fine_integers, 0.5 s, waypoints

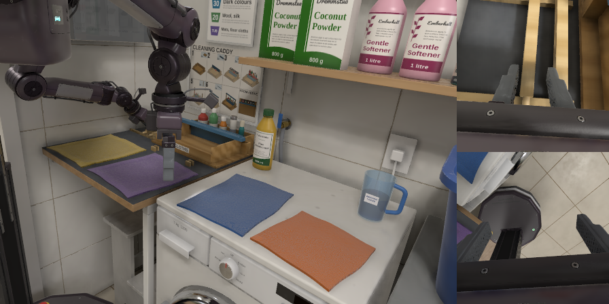R 383 -223 1045, 0 0 -100, 0 -100 0, 110. L 324 565 895, 53 45 -71, 65 -76 0, 35. Base. Camera 367 -879 1321, 21 91 -35, 98 -19 8
38340,-22251,104460,-31398,11,36,11000,32399,56497,89489,-25262,-9246,-10298,3548,0,0,0

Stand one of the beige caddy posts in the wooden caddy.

38400,-22224,104438,-31401,12,34,11000,33759,58368,86416,-25262,-9102,-10528,3547,0,-2,0
